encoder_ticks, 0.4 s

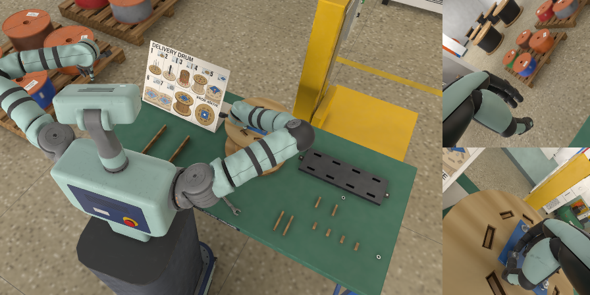R joints 97 73 -109 120 -149 67 -101, 479 -253 194, 0 0 -100, 98 -20 0, 4, tips 14 27 91, 15 51 92, 6 37 62. L joints 101 93 -86 125 122 -128 161, 398 375 349, 0 0 -100, -41 -91 0, 27, tips 13 -20 104, 18 -59 105, 3 -59 105. Torso joints 346. Base. Camera -380 -450 1289, 54 20 -82, 33 -95 -1
3153,2875,808,3412,356,2810,894,4,14,27,91,15,51,92,6,37,62,3192,3106,1075,3475,3440,590,3878,27,13,-20,104,18,-59,105,3,-59,105,346,0,0,2048

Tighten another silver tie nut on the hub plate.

3175,2761,817,3355,374,3102,1092,0,17,44,80,19,33,81,6,37,59,3191,3106,1075,3474,3440,591,3877,27,13,-20,104,18,-59,105,3,-59,105,346,0,0,2048
